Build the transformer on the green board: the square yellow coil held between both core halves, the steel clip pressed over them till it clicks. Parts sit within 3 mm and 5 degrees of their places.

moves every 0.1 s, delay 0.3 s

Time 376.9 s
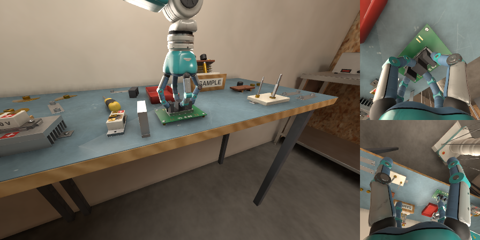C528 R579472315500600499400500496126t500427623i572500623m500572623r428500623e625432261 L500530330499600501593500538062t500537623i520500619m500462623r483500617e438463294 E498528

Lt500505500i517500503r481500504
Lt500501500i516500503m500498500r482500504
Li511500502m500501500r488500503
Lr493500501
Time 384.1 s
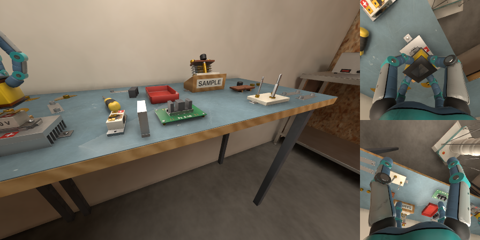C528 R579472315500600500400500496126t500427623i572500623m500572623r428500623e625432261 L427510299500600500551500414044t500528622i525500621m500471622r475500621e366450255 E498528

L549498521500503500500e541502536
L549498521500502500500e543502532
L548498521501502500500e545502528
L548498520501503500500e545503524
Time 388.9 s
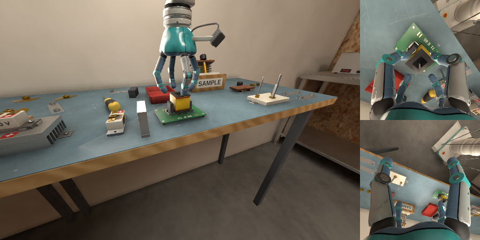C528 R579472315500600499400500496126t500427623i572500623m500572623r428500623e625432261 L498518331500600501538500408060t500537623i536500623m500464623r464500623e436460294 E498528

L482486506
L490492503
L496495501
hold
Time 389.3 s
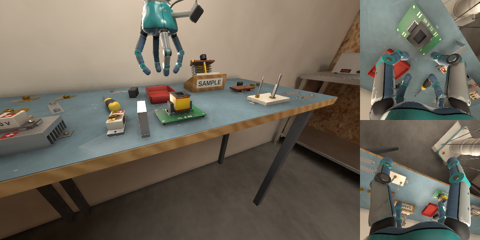C528 R579472315500600499400500496126t500427623i572500623m500572623r428500623e625432261 L487508335501600501538500408060t500537623i536500623m500464623r464500623e428454293 E498528

hold
L500499499
hold
hold
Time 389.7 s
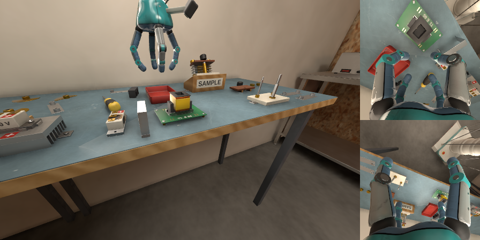C528 R579472315500600499400500496126t500427623i572500623m500572623r428500623e625432261 L485507335500600501538500408060t500537623i536500623m500464623r464500623e426454293 E498528

L500500499
hold
hold
hold
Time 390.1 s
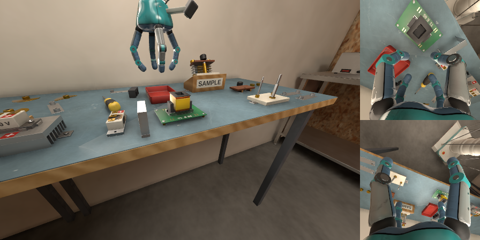C528 R579472315500600499400500496126t500427623i572500623m500572623r428500623e625432261 L486507335500600501538500408060t500537623i536500623m500464623r464500623e426454293 E498528

B504500495
B515500482
L501499500 B529499463
R502500502 L502500502499500500500 B538498448
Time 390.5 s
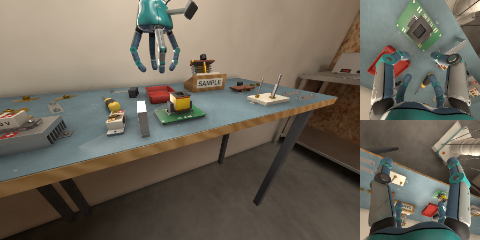C528 R579472315500600499400500496126t500427623i572500623m500572623r428500623e625432261 L486507335500600501538500408060t500537623i536500623m500464623r464500623e426454293 E498528

B540498445
B533497458
B521495483
R498498498 L498497497
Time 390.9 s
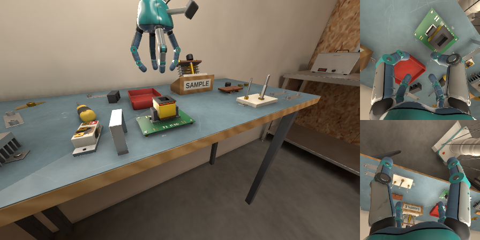C528 R579472315500600499400500496126t500427623i572500623m500572623r428500623e624432262 L486507335500600500538500408060t500537623i536500623m500464623r464500623e424454288 E498528

L498497496
hold
hold
hold
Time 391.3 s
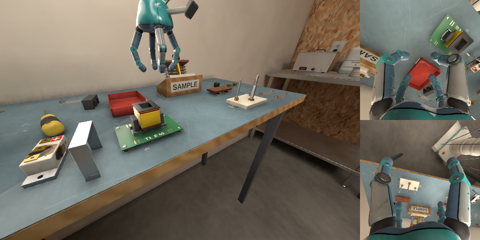C528 R579472315500600499400500496126t500427623i572500623m500572623r428500623e626432260 L485507335500600500538500408060t500537623i536500623m500464623r464500623e427454293 E498528

hold
hold
hold
hold
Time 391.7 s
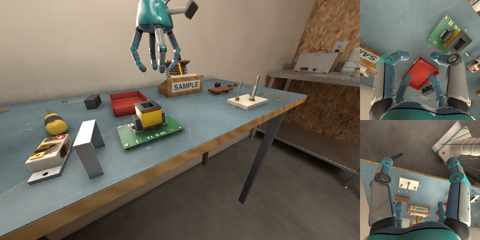C528 R579472315500600499400500496126t500427623i572500623m500572623r428500623e625432261 L486507335500600500538500408060t500537623i536500623m500464623r464500623e426454293 E498528

hold
L489501501t500508500i508500500m500491500r492500500 B500500500
L477503503501501499500
L464505505501502498500i507500500r493500500
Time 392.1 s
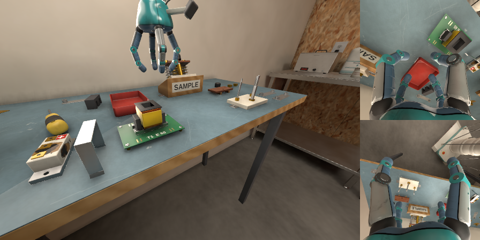C528 R579472315500600499400500496126t500427623i572500623m500572623r428500623e625432261 L486507335500600500538500408060t500537623i536500623m500464623r464500623e426454293 E498528

L453507509501502497500
L448510511501503497500
L446509510501503497500
L447508509501502497500
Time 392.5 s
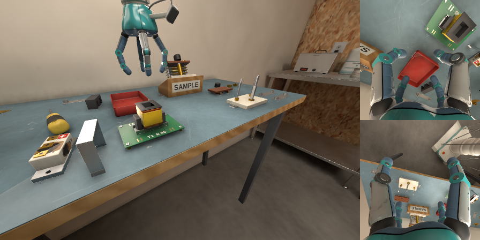C528 R579472315500600500400500496126t500427623i572500623m500572623r428500623e625432261 L474509338502600501537500407075t500544623i544500623m500456623r456500623e418455292 E498528

L446509510501502497500
L447510510501503497500
L448511510501503497500
L451514509501502497500
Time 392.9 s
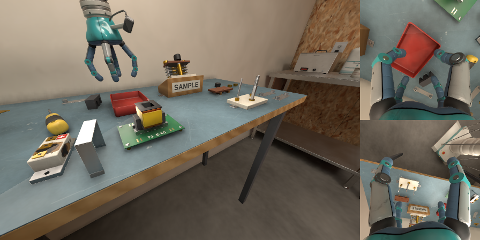C528 R579472315500600499400500496126t500427623i572500623m500572623r428500623e625432261 L452514342508600503533500406076t500544623i544500623m500455623r456500623e401459288 E498528

L456517508501502498500
L471517505501501499500
L485515502
L495508500500500500500
